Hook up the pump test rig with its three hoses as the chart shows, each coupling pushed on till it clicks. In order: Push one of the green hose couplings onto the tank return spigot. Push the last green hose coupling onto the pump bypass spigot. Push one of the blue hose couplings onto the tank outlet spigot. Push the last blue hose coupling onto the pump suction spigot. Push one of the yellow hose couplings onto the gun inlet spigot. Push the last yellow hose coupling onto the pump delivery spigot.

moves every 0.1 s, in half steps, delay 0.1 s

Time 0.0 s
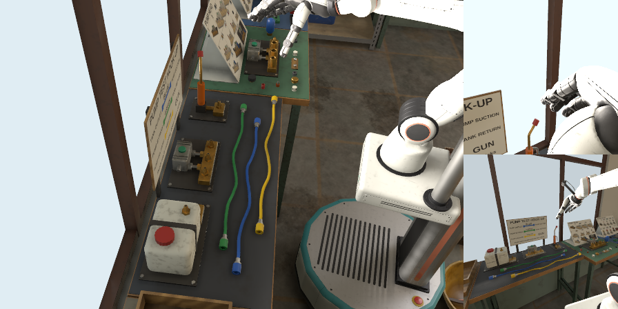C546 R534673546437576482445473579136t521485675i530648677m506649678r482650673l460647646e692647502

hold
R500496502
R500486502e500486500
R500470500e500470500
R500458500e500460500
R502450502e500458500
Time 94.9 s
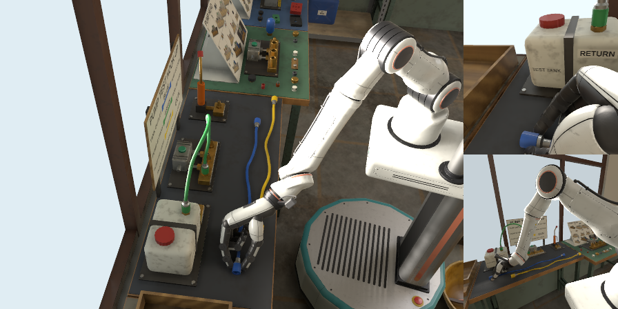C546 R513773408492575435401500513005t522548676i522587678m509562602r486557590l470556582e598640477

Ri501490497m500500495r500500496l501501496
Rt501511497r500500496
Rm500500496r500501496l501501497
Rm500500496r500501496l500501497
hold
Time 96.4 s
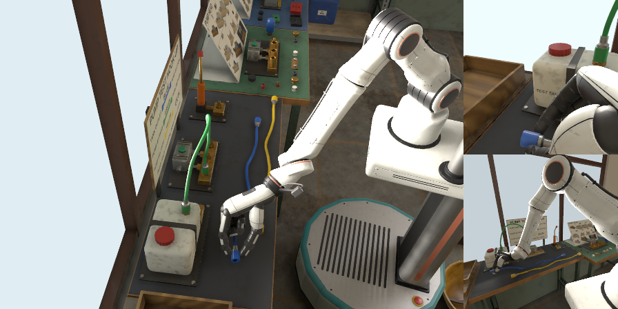C546 R511762413489579440401483497006t522548676i522587677m509564589r486561580l469559572e601634483

R495480524513476524500t502521493i503480493
R495480524513476524500t503523492i504477492
R495482524513476524500t503526491i504475491
R497484523515476523500
R497486523517476523500
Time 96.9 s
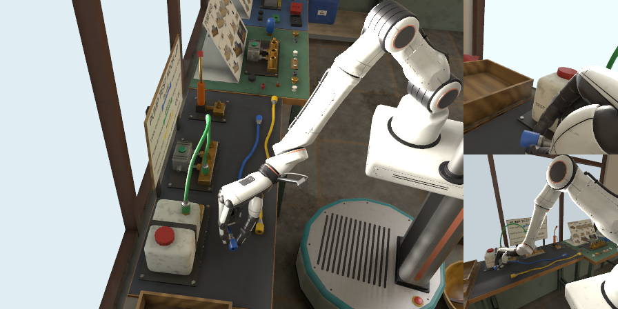C546 R509757420482584449413462468005t522549676i522587677m509564589r486561580l469559572e600632489

R499486523517476523500
R499488523517478521500
R499490523519478521500
R497490523519478523500
R499490523519478523500
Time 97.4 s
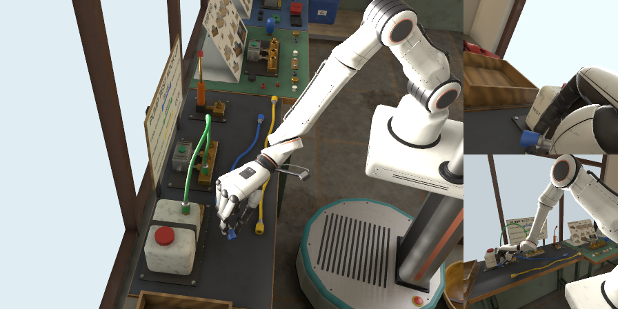C546 R507755426474588459429454447005t522549676i522587677m509564589r486561580l469559572e600631493

R501492522521480522500
R501494522523482522500
R501494522523482520500
R501492522523482520500t502523492i504478492r499501499
R499492523523482522500t501516495i502485495m500500499l500500499
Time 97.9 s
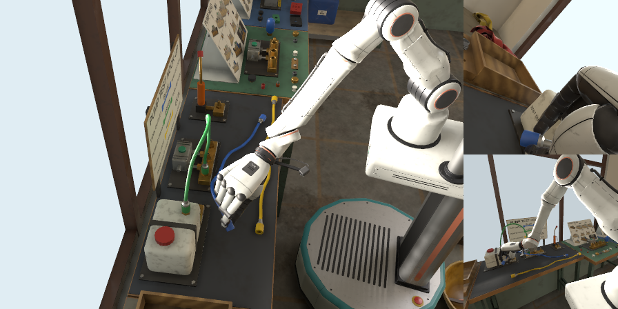C546 R506754433462588473450455426005t522549676i522587677m509564589r486561579l469559572e601628496

R499494523523482520500t501512497i502489497
R499496523523482520500t501510497i502490497
R496494521521480520500t501512497i502488497l501500501
R495494524520478518500t500513496
R491494526518478519500m500500501
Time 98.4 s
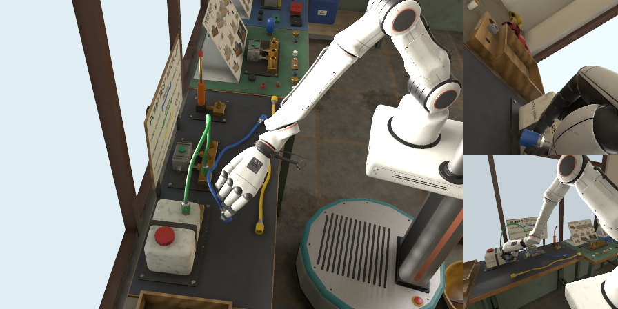C546 R504753439449584482473465410006t523548676i522587678m510564588r485561579l469559572e602627499

R489496527518478519500t500515495i502485495
R489498525516476519500t501518494i503482494
R487498525516474517500t501521493i503480493
R485498526514472517500t501523492i504477492
R483496526512472518500t501526490i504475490
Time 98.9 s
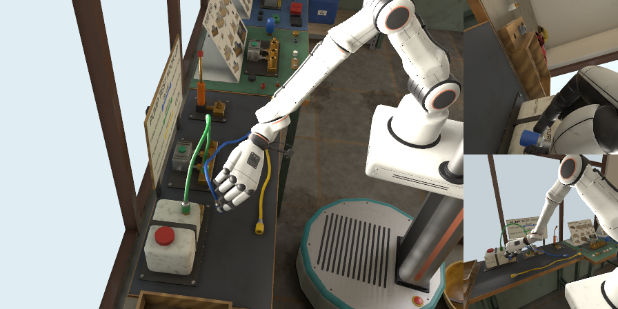C546 R500752446439577482501477403005t523549676i522587677m510564589r485561579l469560572e600628503

R483498526512472518500t501526491
R481498525512472516500t501526491i504474490
R481498525512472516500
R479498525510470516500
R481498525509472514500
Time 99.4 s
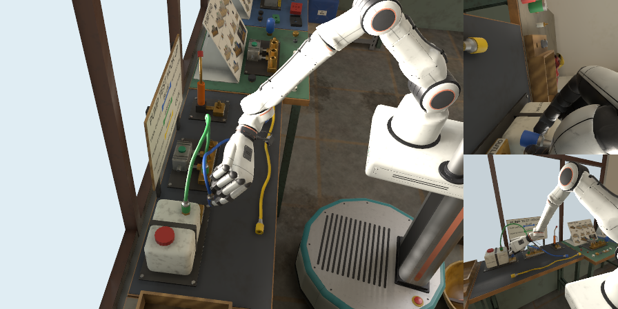C546 R493752453433568470533492406005t522549676i522586677m510564589r485561579l469560572e594633508

R484498520508476510500
R489498515506482509500
R494498509503490505500
R499498504500496502500t501524492i504477492
Rt501517495i503484495m500501499
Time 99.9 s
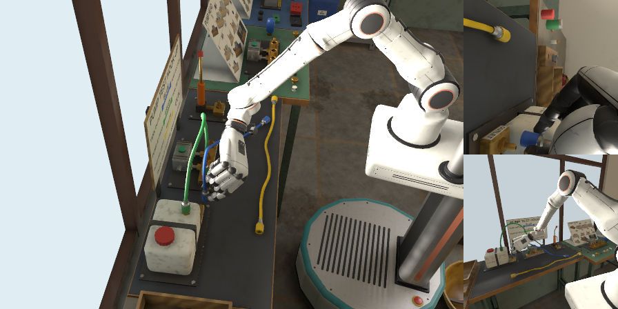C546 R490752455433565464545497411005t522549676i522587677m510564589r485561579l469560572e591637510

Rt500511497i502489497
hold
hold
Rm500499501
hold
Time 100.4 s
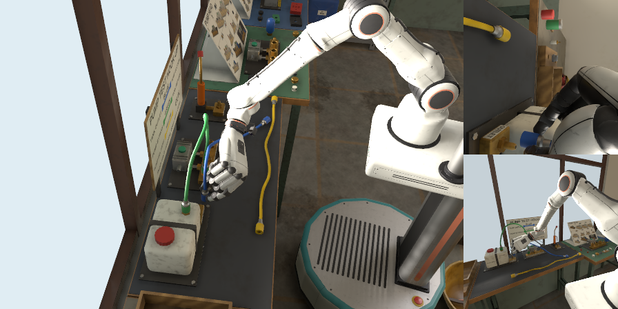C546 R490752455433565465545497411006t522548676i522587678m510564588r485561579l469560572e591637510

hold
R500496500
R493496497502498502500
R482500494506496501500
R475502489508496498500
R477506488506496499500t500514496i501487496
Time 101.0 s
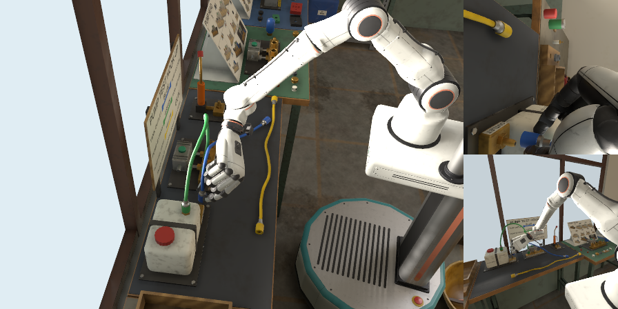C546 R486752453434566465546500411006t522548676i522587678m510564589r485561579l469560572e589639509

R486512493t500512497i501489497
R493514497
R498516500
R502516502t501513496i502488497
R504518501
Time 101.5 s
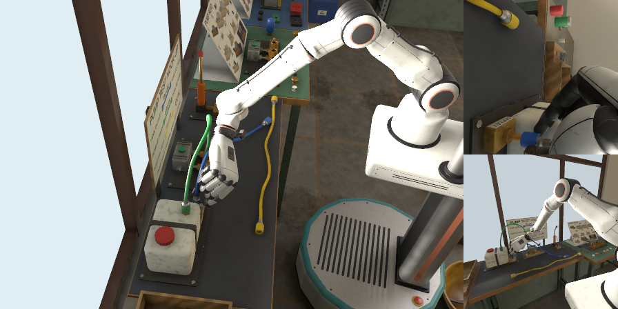C546 R484757452434567465548501412006t522549677i522587678m510564589r485561579l469560572e586643508

R504516501
R502514502
R502512502t502516495i502484495
R502510502t503518494i503481494
Rt503521493i504479493
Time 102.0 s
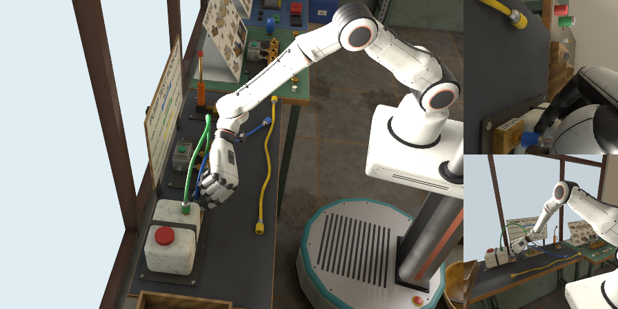C546 R484760452434567465547501412005t521550676i522588678m510564589r485561579l469560572e584645508

Rt503524492i504476492
Rt503526491i504474491
Rt503528490i504472490
Rt504527490i505473490
R502498502t503519493i504480493m499500503r500499502l501499502
R502494502t501504498i501494498m499498510r500498505l502497508
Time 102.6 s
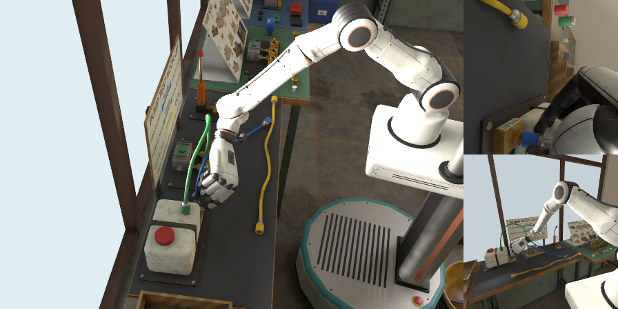C546 R484760452434567465547501412004t521550676i523587678m509564590r485561580l469559572e585645508

R502490500498500498500t500493500i499503500m499500510r501497511l501498508
R500486500493500497500t500492501i499504500m500499511r500498506l501498509
R498480502489500494500t500493500i499505500m500500508r500500503
R500478502486502493500t500496500i499502500m500499505r500500503
R500480500486502493500t500499500m500500502l500500502
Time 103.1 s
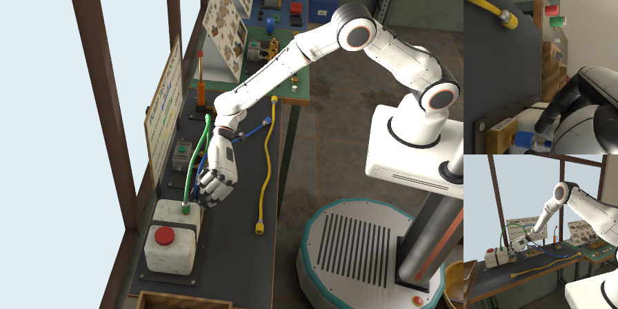C546 R484756452437567460546492412016t521540676i522593678m509561605r486558591l470556584e584645509

R500484500489500494500t500501500i500499500r500500504
R498490500i500499500r500499504
R500494500498500500500
Rr500499502
hold
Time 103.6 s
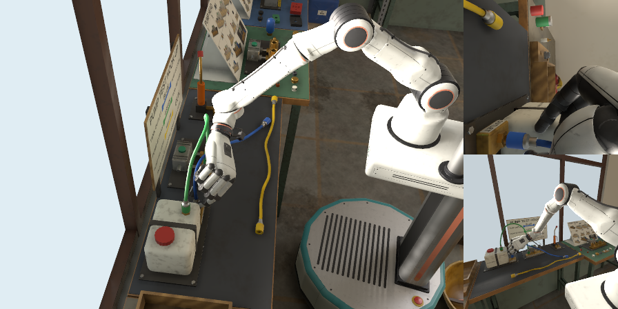C546 R483755451438566458546487412014t522541676i522592678m509561605r486557595l469556585e583646510

hold
Rt500502500i500497500r500500499
Rt500504500i500495500
Ri500495500
R500498502t499503500i500495500
Rt500503500i501495500
Rt500503500i501495500
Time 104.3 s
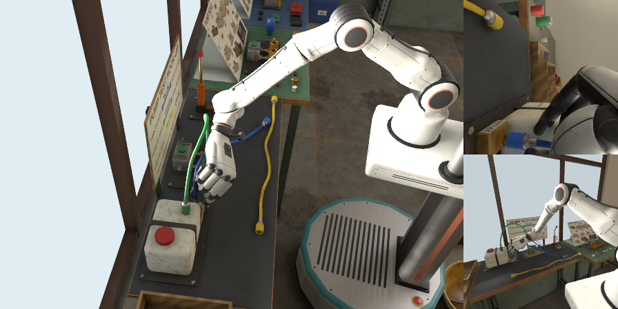C546 R483755451438566458546487412007t521546676i522586678m509562605r486557595l470556585e583646510

Rt500503500i500495500
Rt500499500i500495500
Rt501505499i501494498r500501499l501500499
R502498500t502516495i503484494m500500496r500500496l501500497
Rt502527492i504475490m500499495r500500496l501500496
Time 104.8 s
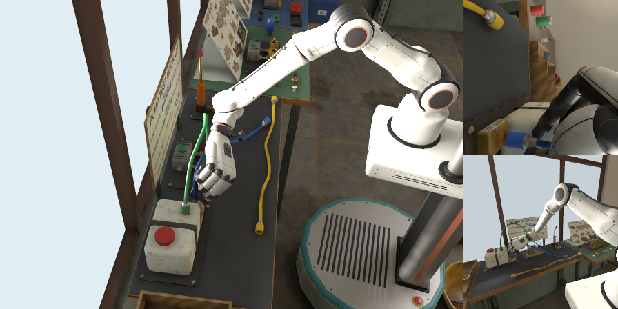C546 R483755451438566458546487412002t522547676i523579678m509562604r486557593l470556584e583646510

Rt503530489i505472488m500500495r500500496l501500496
Rt503530489m500500495r500500496l501501496
Rt503530489i505471488m500500496r500500496l501501496
Rt503531489i505471487m500500496r500501496l500501497
Rt503532488i504469486m500500496r500501496l500501497
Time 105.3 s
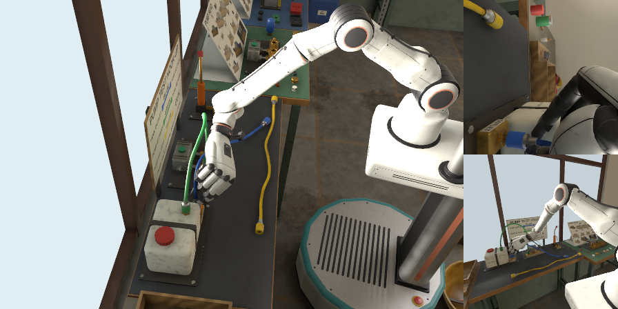C546 R483754451438566458546487412000t522549676i526579678m509562597r486557587l470557578e583646510

Rt503532488i502468485m500500496r499501496l500501497
Rm500500496r499501496l500501497
Rm500501496l500501497
Rr500502498
Rm500502498r500502498l500501499
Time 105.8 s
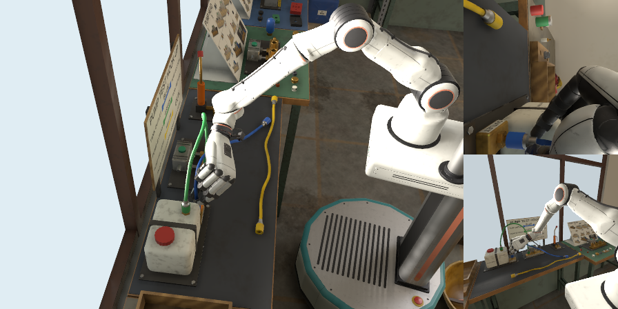C546 R483755451438566458546487412000t521550676i524579678m509562590r486558581l469559573e583646510

R502500502
Rr499502499
R502506502
R505512503
R505518503
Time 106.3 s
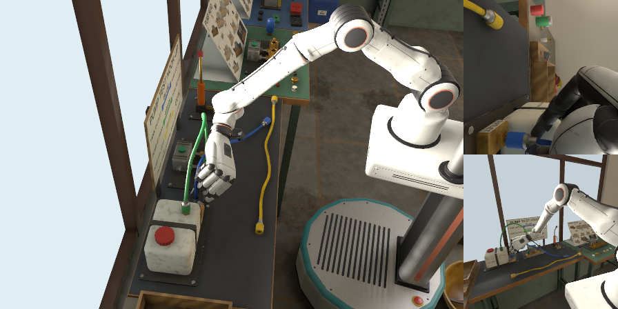C546 R483755451438566458546487412001t520550676i524580678m509564589r485561580l469560572e583647510

R505524503
R505528505
R504528507
R502522508
R502524510
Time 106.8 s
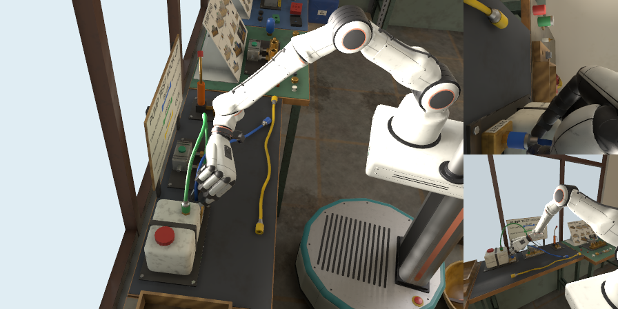C546 R483757451438565457546487412000t519551676i523581678m509564589r485561580l469560572e582648510

hold
hold
hold
R503514505
R501504506
R499496506
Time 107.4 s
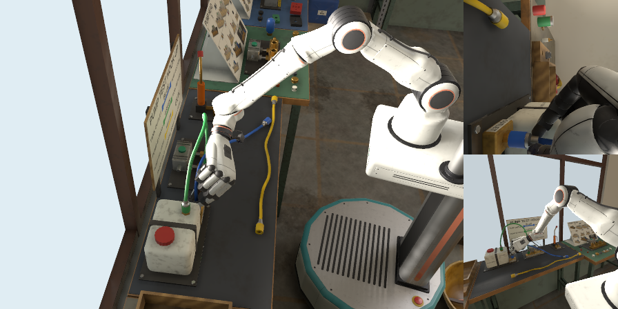C546 R483757452438566457546487412000t519552676i523582679m509564589r485561580l469560572e582648510

R499490506
R499490506
R499490506
hold
hold
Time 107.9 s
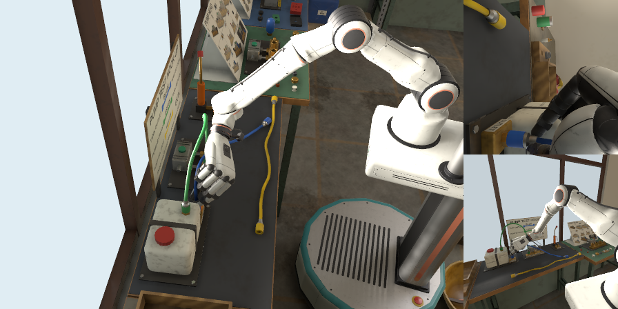C546 R483756452439567457546487412000t521552676i524581679m509564589r485561580l469560572e582648510

R502496502500500500500
hold
hold
hold
R502498502500500500500
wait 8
R502496502t504528489i504469486m500500501
R501494504500500502500t503513495i502485493m500498506r500499502l502497503
R499494506t501495499i499505498m500496509r500497509l501497509
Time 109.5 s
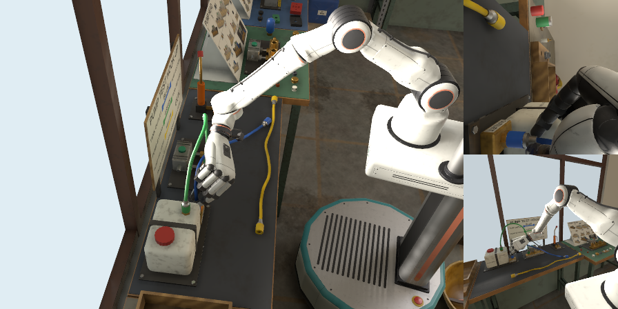C546 R483756452439567457546486412000t521551676i526581678m509563591r485560581l469559573e582648510

Rt500488501i496513500m500501511r500497512l501498507
Rt500486501i497513500m500500509r500498510l500499504
Rt500491501m499500507r500499507l500500502
Ri499502500m499500503r500500505l500500502
R502498500t500501500m500500501l500500502
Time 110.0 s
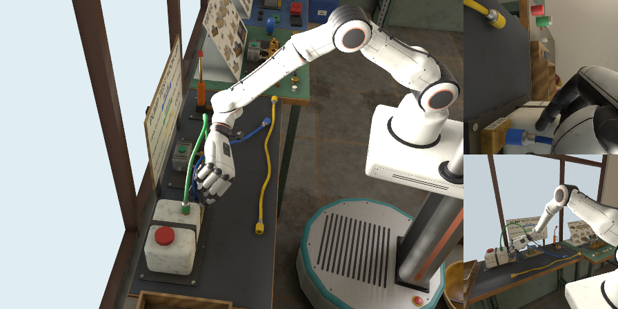C546 R483756452438566457546487412020t521538676i522595678m509562605r486557595l469556582e582648511

Rt500501500l501500502
hold
R504496501i500499500l501499502
R507496503r500500499
R512496508
R521494514r501500498
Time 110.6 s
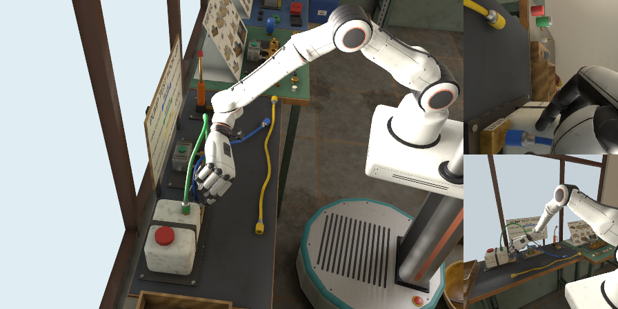C546 R483755453438566457546487412019t521539676i522595678m509562605r486557596l470555585e583647511

R530490518
R536486517r500500499
R533486513r499500499
R522488508
R513492503502500500500
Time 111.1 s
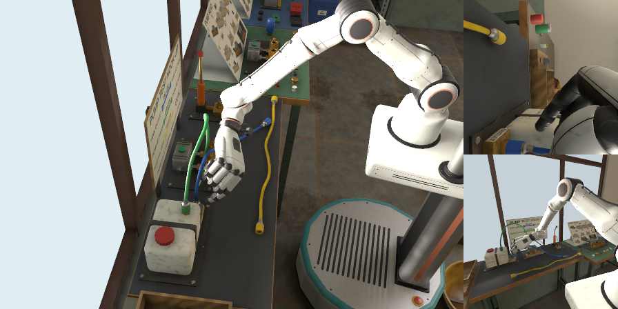C546 R491753456438566457546487412019t521539676i522595678m509562605r486557594l470555585e587640513

R507496503
hold
hold
hold
R504498501
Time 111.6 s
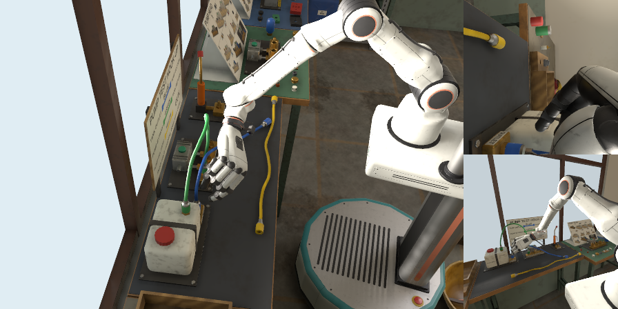C546 R492753457438567458546487412019t521539676i522595678m509562605r486557594l470555585e588640513

R507498503500504500500
R511496506498510500500
R521496510498516498500
R530496518499524496500
R539496522499530496500
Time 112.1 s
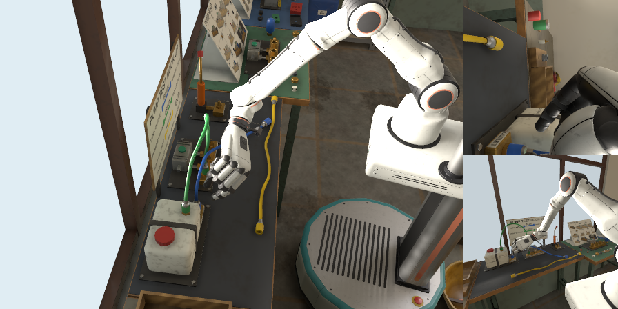C546 R495752459435567465535486408018t521539676i522595678m509562605r486557594l470555585e592635513

R542494524499534496500
R540496526499534496500
R537494531499534496500
R534494534501536496500
R532494534501536494500
